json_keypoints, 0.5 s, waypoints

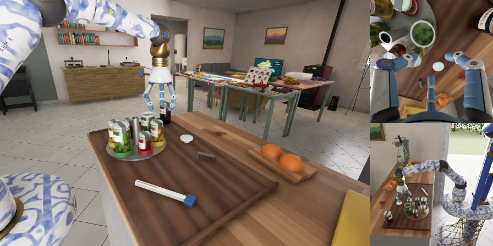R 574 184 154, 0 0 -100, 100 -5 0, 64, tips 0 -40 146, 35 20 147, -35 20 147. Base. Camera 244 -432 366, 54 75 -38, 82 -58 3
{"arm": {"points": [573.9, 183.8, 273.9, 531.5, 186.0, 154.0, 615.8, 181.9, 153.8], "thumb": [0.0, -40.3, 146.4], "index": [34.9, 20.2, 146.8], "middle": [-34.8, 19.7, 146.8]}, "base": [0.0, 0.0, 0.000]}

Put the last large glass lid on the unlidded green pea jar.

{"arm": {"points": [635.2, 124.9, 222.9, 595.4, 137.6, 102.7, 675.5, 110.6, 103.0], "thumb": [0.0, -40.4, 146.4], "index": [34.8, 20.7, 146.8], "middle": [-34.7, 19.6, 146.8]}, "base": [0.1, 0.1, 0.000]}
